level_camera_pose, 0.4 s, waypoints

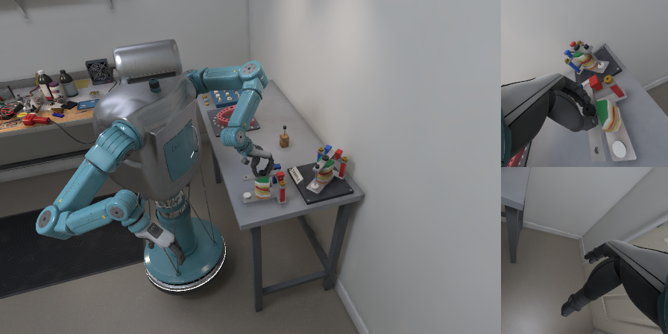R -301 851 593, -8 100 4, 92 9 -39, 96, tips 15 -12 123, 21 106 124, 4 106 125. L 15 822 939, 0 100 0, -87 0 -49, 33, tips 15 -22 125, 23 -71 125, 6 -71 126. Base. Camera 963, -2 65 76, 100 4 0
R425713398492600504592509461096t500500500i500500500m500500500 L504705485500600500413500451033t500500500i500500500m500500500 B500500500

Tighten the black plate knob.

L504705485500600500413500451024t500494500i500505500m500506500
